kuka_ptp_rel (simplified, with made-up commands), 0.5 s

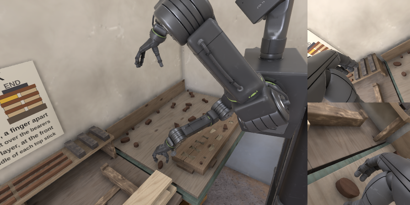R joints 23 8 -58 79 -6 -62 55, 481 25 64, 0 0 -100, 99 13 0, 46, tips 12 10 105, 20 68 105, 5 69 105, -8 34 55, -18 33 50. L joints 146 17 -116 100 106 -68 75, 485 7 609, 0 0 -100, -100 0 0, 81, tips 13 10 103, 18 -89 104, 3 -90 105, -11 -90 102, -24 -88 86. Torso joints 905. Base. Camera 124 681 837, 42 -77 -47, -90 -42 -11

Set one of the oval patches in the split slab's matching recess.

R: PTP_REL {A1 0.18, A2 -0.14, A3 -0.04, A4 -0.34, A5 0.06, A6 0.12, A7 0.01}
R: GRIP(45.5)
L: PTP_REL {A1 0.02, A2 0.05, A3 -0.01, A4 0.06, A5 -0.01, A6 0.01, A7 0.01}
